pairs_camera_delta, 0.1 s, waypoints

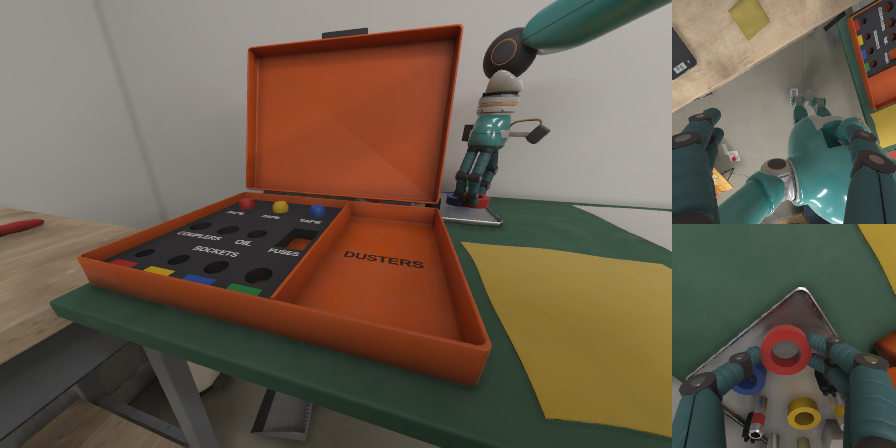R 286 -61 461, 1 92 39, -78 25 -58, 46, tips 0 -31 145, 12 31 146, -12 32 146. L -295 -213 -219, 0 92 39, 73 -26 63, 126, tips 0 75 145, 12 -74 147, -12 -74 147. Base. Head -43 23. Camera 1070, 0 -92 -39

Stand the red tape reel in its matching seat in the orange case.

R: position x=+2 y=-26 z=-21 grip=-15 thumb thumb_x=+0 thumb_y=+16 thumb_z=-4 index index_x=+0 index_y=-13 index_z=-3 middle middle_x=+0 middle_y=-13 middle_z=-3 | L: position x=+1 y=+0 z=-1 rotation rx=+0.2 ry=-0.1 rz=+0.0 | base forward=+0 left=+0 turn_left=+0.0 | head pan=+0.4 tilt=+0.0
